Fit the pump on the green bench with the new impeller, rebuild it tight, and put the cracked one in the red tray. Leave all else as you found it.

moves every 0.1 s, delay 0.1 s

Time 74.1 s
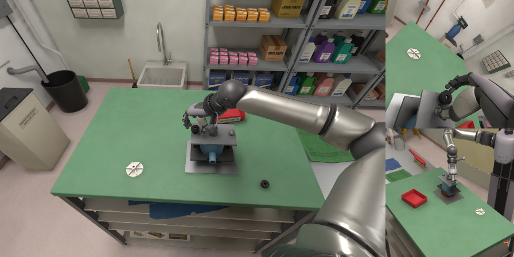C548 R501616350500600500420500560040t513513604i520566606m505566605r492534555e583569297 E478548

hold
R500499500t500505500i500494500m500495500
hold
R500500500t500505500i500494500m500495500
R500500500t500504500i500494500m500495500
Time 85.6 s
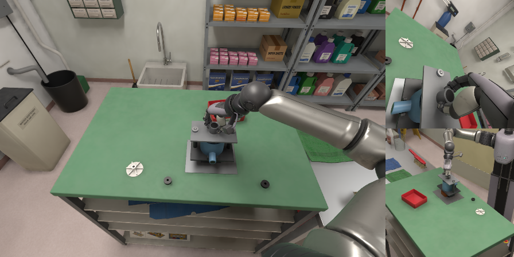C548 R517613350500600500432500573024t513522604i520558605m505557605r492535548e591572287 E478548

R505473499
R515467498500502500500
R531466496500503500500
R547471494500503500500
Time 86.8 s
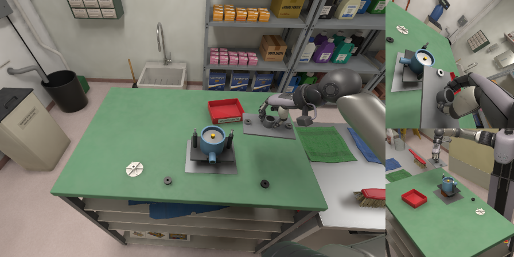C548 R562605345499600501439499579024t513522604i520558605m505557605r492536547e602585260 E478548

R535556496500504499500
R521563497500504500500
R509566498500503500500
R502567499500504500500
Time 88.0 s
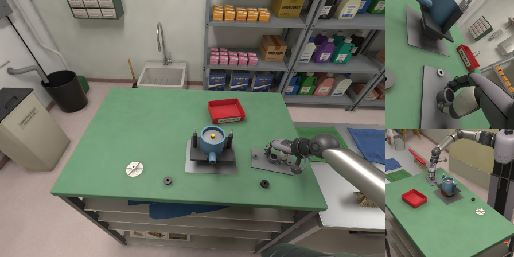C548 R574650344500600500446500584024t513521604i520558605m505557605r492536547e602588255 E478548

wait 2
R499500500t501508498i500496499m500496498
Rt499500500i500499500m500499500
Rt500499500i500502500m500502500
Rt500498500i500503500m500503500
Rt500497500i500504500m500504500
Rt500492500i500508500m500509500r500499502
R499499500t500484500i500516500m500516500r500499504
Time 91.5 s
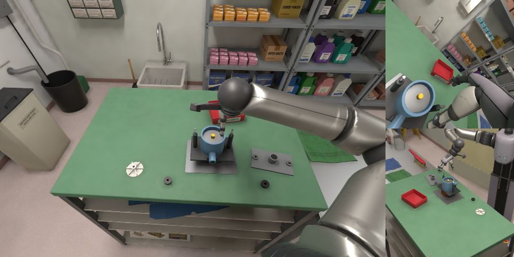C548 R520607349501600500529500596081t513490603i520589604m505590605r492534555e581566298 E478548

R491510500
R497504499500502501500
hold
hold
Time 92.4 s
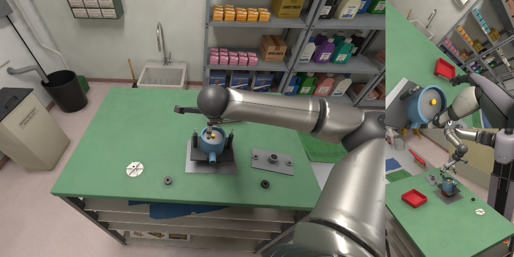C548 R516611350500600500536500593081t512486602i519593602m505592604r492533559e579566300 E478548

Rt499484489i498516489m498517489r497553539
Rt498489490i499511491r499574516
Rm499508493
Rm500504496
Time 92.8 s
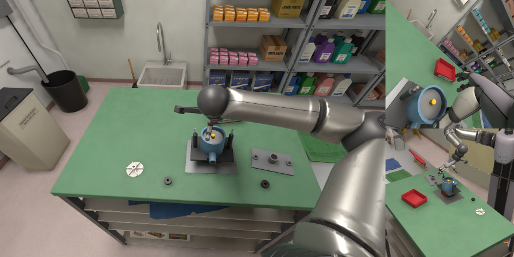C548 R516611350500600500536500593081t511470590i518609591m503609593r489602593e579566300 E478548

Rt502499499r500509495
R499500500t502502503i500495504m500495504r500497504
R499506500t502509508i500488509m500488509r500489509
R500514500t501509508i500496503m500497503r500495504
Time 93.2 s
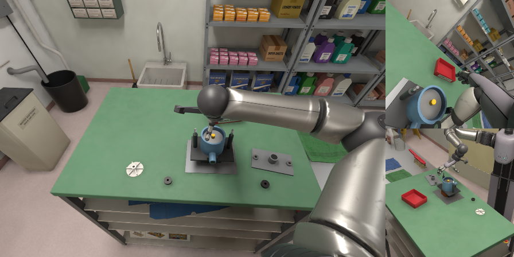C548 R516611350500600500536500593081t512472593i518605594m503606595r490605593e579566300 E478548

R500522499t500505503i500499501m500500499r500497502
R500527499t500501500i500496503m500496503r500497502
R499529499t500501500i500495503m500495503
R499528499i500495503m500495503
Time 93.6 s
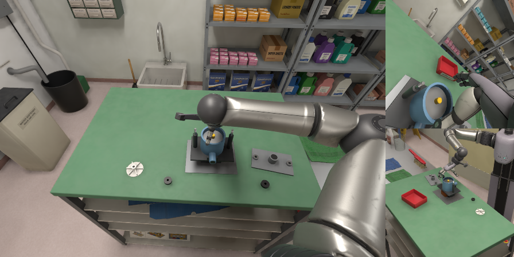C548 R516620350500600500536500593081t513478596i518600598m504601598r490600596e579568301 E478548

R499525499t500502502m500497502
R499520499i499500500m499500500
R499513499t500505502i500497502m500498501
Rt500501500i500500501m500500501
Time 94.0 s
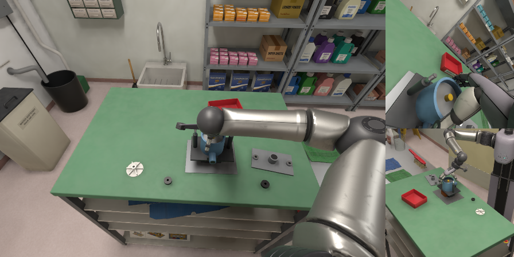C548 R516627350500600500535500593081t513481599i518598599m503599599r490599597e578570301 E478548

Rt500504502i500498501m500498501
Rt500499499i500501499m500500501
Rm501500500
Rt500498499m500501500
Rt500503502i500496503m500494503r500494503
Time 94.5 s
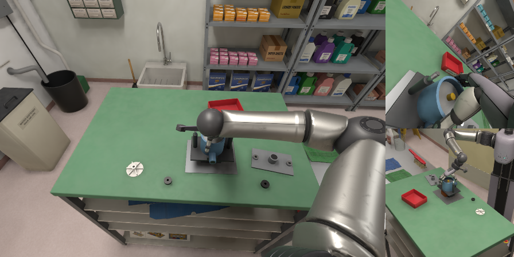C548 R516628350500600500536500593081t513481598i518598599m504598601r490599597e578570301 E478548

hold
Ri500495503m500494503r500495503
Rt500502501i500493503m500495502r500496503
Rt500502501i500494503m500495502r500496502
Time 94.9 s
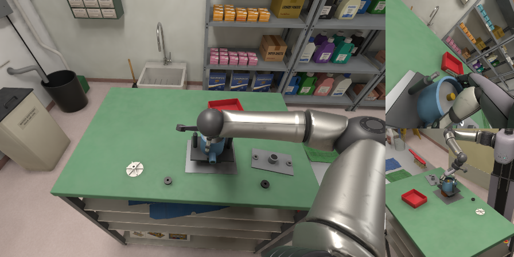C548 R516628350500600500536500593081t513485601i518592603m504591604r490593601e578570301 E478548

Rt500502501i500499500m500496501r500494501
R500500499t500497499m500496501r500494500
Rm500495500r500495500
Rm500495500r500494500
Rm500496500r500494500
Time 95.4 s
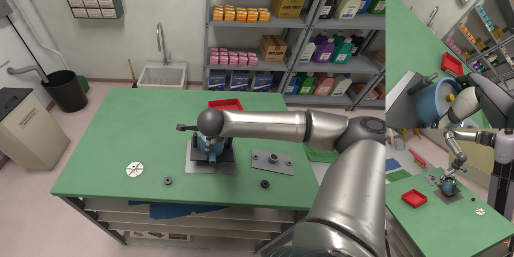C548 R516627350500600500536500593081t513482600i518592603m504585605r490585602e578570301 E478548

Rm500495500r500494500
Rt500501500m500495500r500494500
Rt500506502i500495502m499500500r500501500
Rt500513504i500492503m500499500
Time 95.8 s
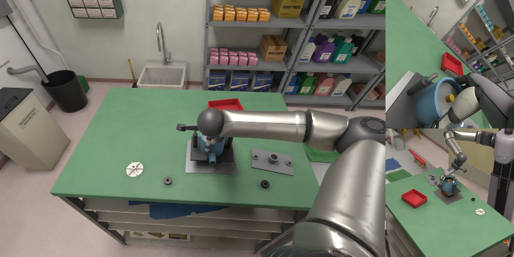C548 R516627350500600500536500593081t513483600i518591603m503581605r490578602e578570301 E478548

Rt500518505i499489503m500496500
Rt499516504i499488504m500493500
Rt499512503i499487504m500492500
R499501499i499489503m500491500
Ri499488503
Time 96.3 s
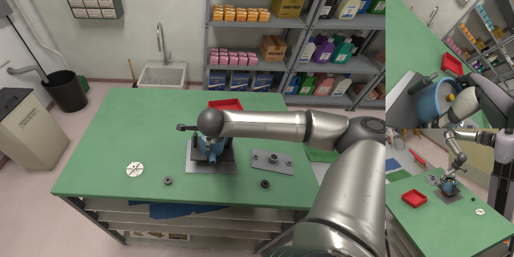C548 R516627350500600501536500593081t513488602i518592603m503582605r490581602e578570301 E478548

hold
Rm501493500
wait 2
R499500499
R499498499t499511502
R499490499
R499479499e502498498
R499468499
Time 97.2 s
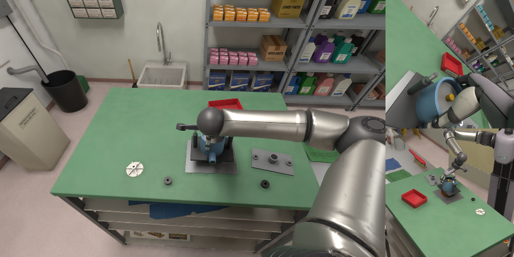C548 R516625350500600500536500593081t513489603i518592603m503583605r490581602e578569301 E478548

R500461499
R500456499
R499452499500499500500t498509501i499485504m500491500
R495447500500498500500
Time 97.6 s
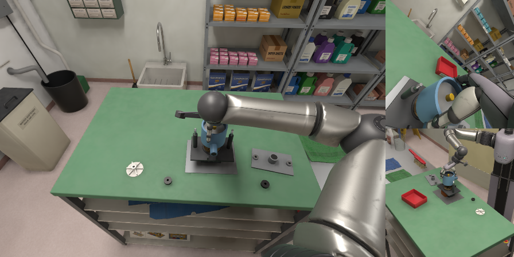C548 R516611350500600500535500594081t513489603i518593603m503583605r490581602e579566300 E478548

R488445500500497499500
R471449503500497499500e476479513
R454460506500496499500e462479521
R439478509500496500500
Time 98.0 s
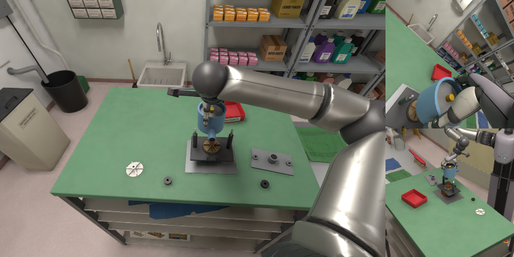C548 R508594351500600500532500595081t513490603i518591603m503582606r490581602e572559303 E478548

R433496510500496500500
R435515509500496500500
R440530508500496500500
R449544506501496501500e457516517
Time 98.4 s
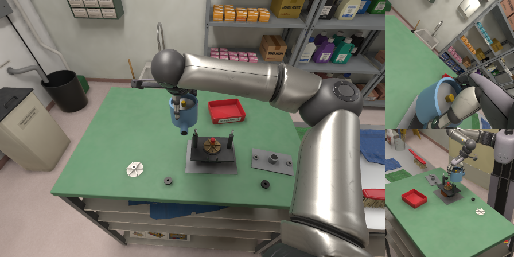C548 R487597355501600500527500596081t513490602i518591604m503582606r490581602e554555311 E478548

R457554505501496501500
R467561504
R475565503500497500500
R483568501500496500500e482530507
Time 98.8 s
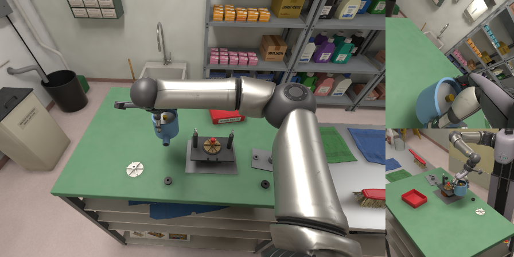C548 R475616357500600500524500597081t513490602i518591604m503582606r490581602e542563315 E478548

R488567500500496500500e487531505
R493558499e490530504
R496545499501497500500t498508502i499486504m501492500
R499530498
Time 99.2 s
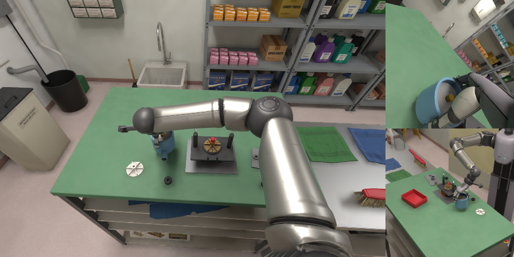C548 R471638357500600500520500598081t513490602i518590604m503582606r490581602e538573317 E478548

R500520498
R500509498500500501500
hold
hold
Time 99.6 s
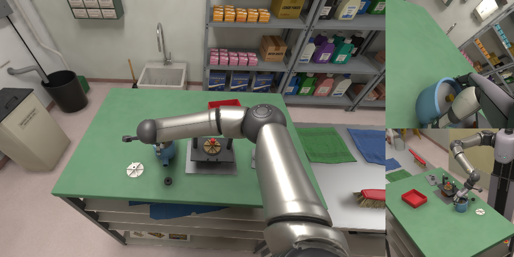C548 R471643357500600500519500598081t512488602i518590604m504582606r490581602e538576317 E478548

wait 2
R499500499t499507502i499490503m501494500
Rt500502500i500497501m500498500
Rt500500499i500501500m500501500r500501500
Rt500498499i500502499m500502500r500503500
Rt500497498i500503498m500503500r500504500
Rt497496498i500504497m500504500r500505500
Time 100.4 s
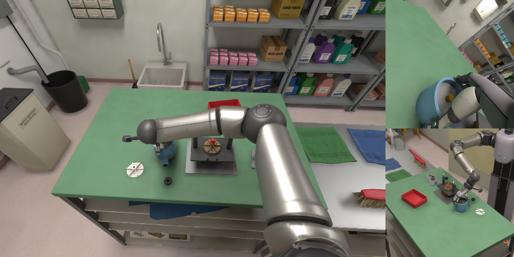C548 R471643357500600500519500598081t512485601i518592603m504584606r490583602e538576317 E478548

Rt502490494i500512491m500518492r500519493
Rt500485489i499520484m500525486r500525486
Rt500489491i500515487m500520487
Rt500494494i500508493m500511492r500510492
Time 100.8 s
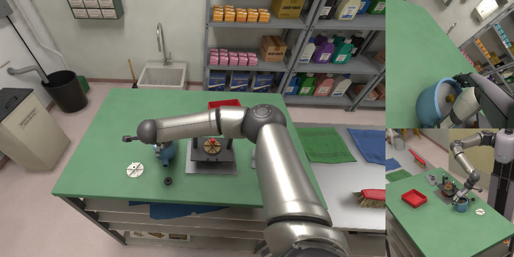C548 R471643357500600500519500598081t513472593i518606593m503604596r490604593e538576317 E478548

Rt500498498r500504497
Rt501499499
Ri500500501
hold
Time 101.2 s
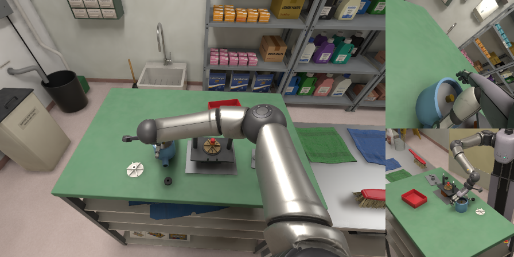C548 R471643357500600500519500598081t513469589i518611590m503611591r490611588e538576317 E478548

R500497499
R500490499
R500482499
R499474499
R500468499
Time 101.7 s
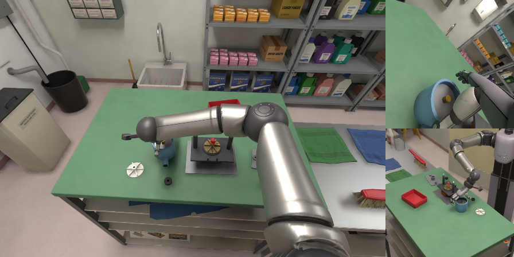C548 R471639357500600500519500598081t513469589i518611590m503611591r490611588e538574317 E478548

R503460498500497500500
R508453498500494500500e520480496
R518447496500491499500e532479493
R528445495500490499500e540481490
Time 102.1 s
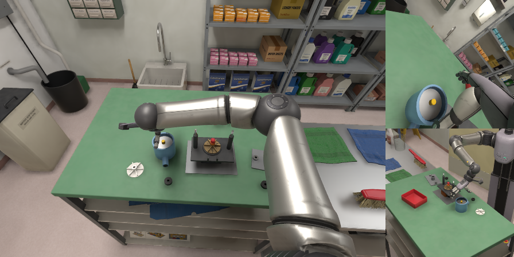C548 R474624357500600500514500599081t513469589i518611590m503611591r490611588e544567316 E478548

R539448492500489500500
R547454491500488500500
R554462490500488500500
R558470490500488500500
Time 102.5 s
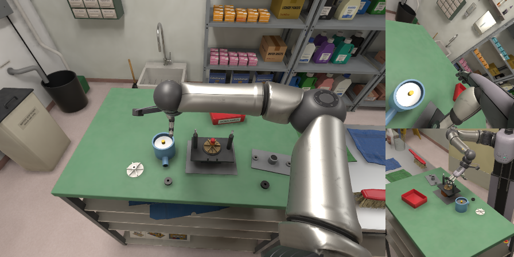C548 R489608354500600500500500600081t513469589i518611590m503611591r490611588e562562310 E478548

R562483489500489500500
R562496489500489499500
R555514490500489499500
R544528492500490499500
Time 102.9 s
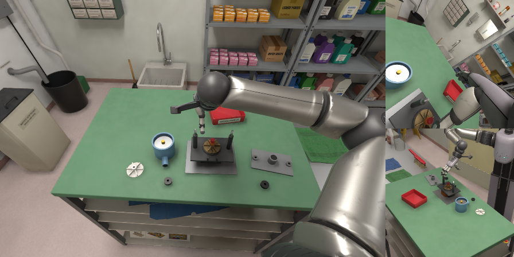C548 R509605351500600501486499599081t513469589i518611590m503611591r490611588e582566297 E478548

R528534495499492500500
R514530497500494500500
R504519499
hold
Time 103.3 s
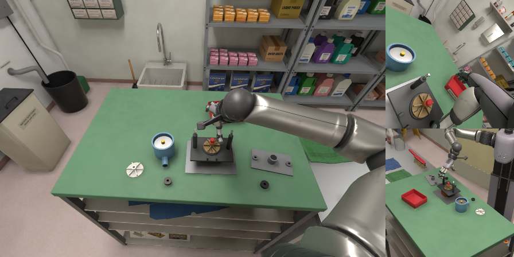C548 R517616350500600500478500598081t513469589i518611590m503611591r490611588e589571290 E478548

hold
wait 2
Rt500501500i500499501m500499500
Rt499504504i498494505m500482506r500493504
Rt501511510i497487510m500452502r499462509
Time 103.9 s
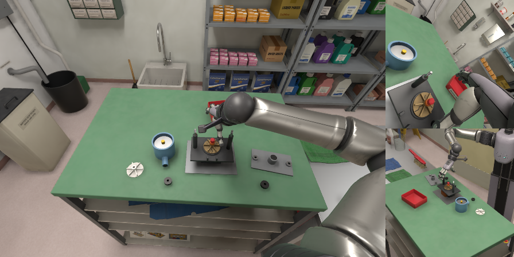C548 R517616350500600501478499598081t513470590i517609592m503606593r490609589e589571290 E478548

Rt500517512i496482511m501434481r501431490
Rt502516510i497484509m502448467r502436470
Rm501475472r499464461
Rt499505502r500489477
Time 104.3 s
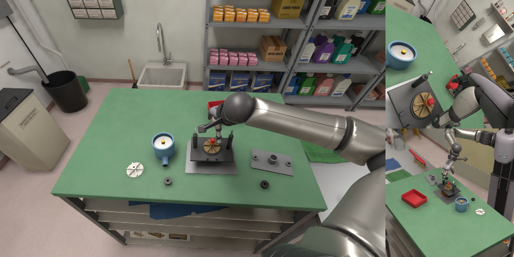C548 R517616350500600501478499598065t514487603i513591603m505539568r490536567e589571290 E478548

Rm500498495r501498492
Rr501500496
R499502499t499513501i499492501
R499507499t500517501i500489501
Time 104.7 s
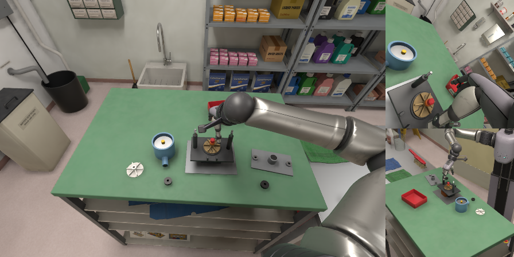C548 R517616350500600501478499598057t513492604i513587605m505537563r492534557e589571290 E478548

R499512499t500515501i500488501
R499514499t500512500i500487500
R499515499t500514500i500487500
R499514499t500513500i500488500
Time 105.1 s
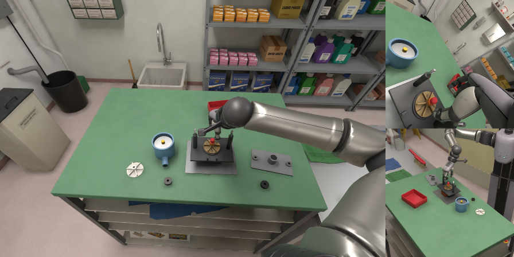C548 R517621350500600501478499598029t513511605i513569605m505537563r492534556e589572291 E478548

R499513499t500510500i500488500
R499513499t500499500i500497500
R499512499t501506499i501491499m501500498r500500498
R499511500t500501500i500498500m501500500r500499500
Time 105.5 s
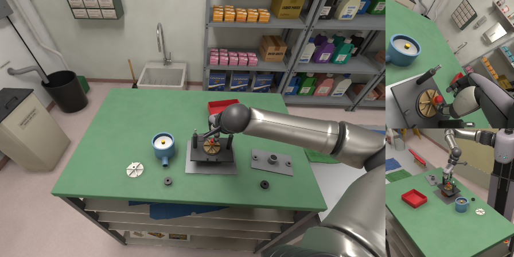C548 R517625350500600500478500598017t513518604i513560605m505536562r492534555e589573291 E478548

R499509500t500506499i500494499m500500499r500500499
R499508499t499501500i499500500m500500501r500500501
R499507499t500504499i500496499m499500500r499500500
R499505499t500498500i500502500m500500501r500500501
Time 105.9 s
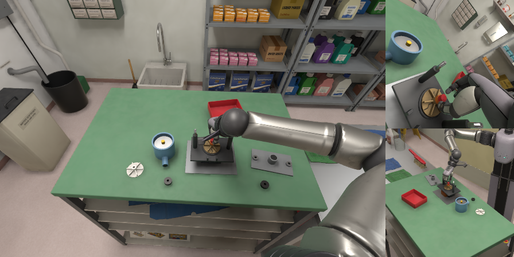C548 R517629350500600501478499598011t513523604i513556605m505536562r492534555e588573291 E478548

R499504500t501505499i501495499m500500499r500500499
Rt501510498i501490498m500500497r500500497
R499501499t501515496i502486496
R499500499t499495501i499505501m500500502r500500501
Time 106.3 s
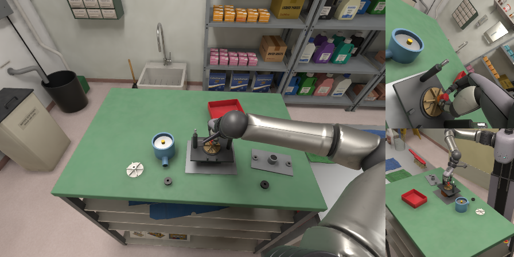C548 R517630350500600500478500598003t513527603i514550604m505536560r492534553e588573292 E478548

Rt499493502i498508502m500500502
Rt499492502i498509502m500500502
Rt500497501i499503501
hold
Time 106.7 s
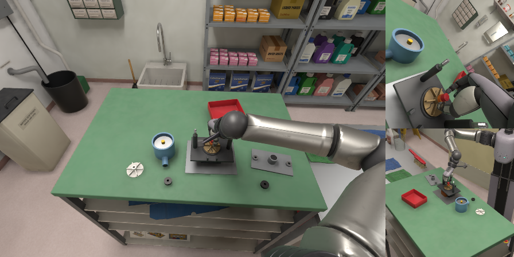C548 R517630350500600501478499598014t512520605i512558606m505536562r492534555e588573292 E478548

Rt501508500i501494500
Ri501493500
R500500500t500508499i501493499
Rt500507499i501493499
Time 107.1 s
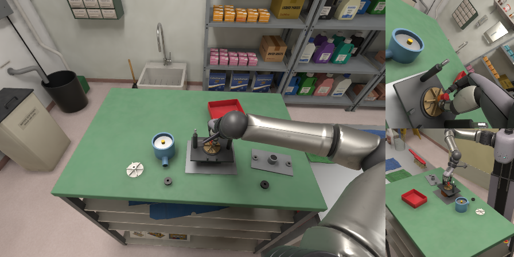C548 R517630350500600501478499598005t513527605i513552606m505536562r492534555e588573292 E478548

Rt500502499i501494500
Rt501512496i501490497m500500499r500500499
Rt502522491i503480491m500500498r500500498
Rt503531485i505473484m500500497
